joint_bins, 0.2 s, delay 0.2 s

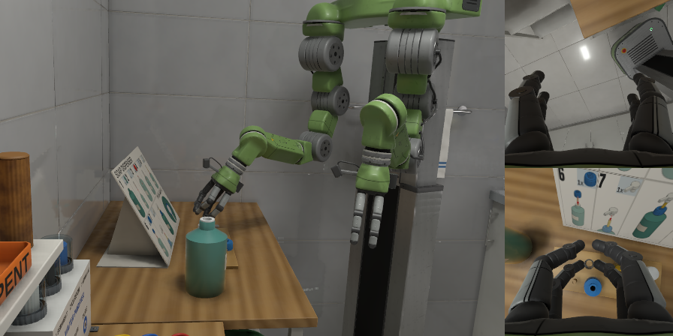R joints -19 -26 39 91 139 86 -87, 509 -119 910, 57 -8 -82, -15 -99 -1, 10, tips 19 -13 146, 18 13 147, -18 15 148, -18 -15 148. L joints 35 -42 63 98 116 156 127, 318 351 986, 8 0 -100, -67 -74 -6, 126, tips 18 74 147, 18 -74 147, -18 -74 147, -18 74 147. Torso joints 800. Base. Camera 991 1092 1308, -46 -87 -20, -89 46 5

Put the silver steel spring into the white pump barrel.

118 145 134 116 132 138 110 20 128 128 128 128 128 128 128 127 127 128 129 128 128 128 128 128 128 128 128 255 128 128 128 128 128 128 128 128 128 128 128 128 128 128 128 128
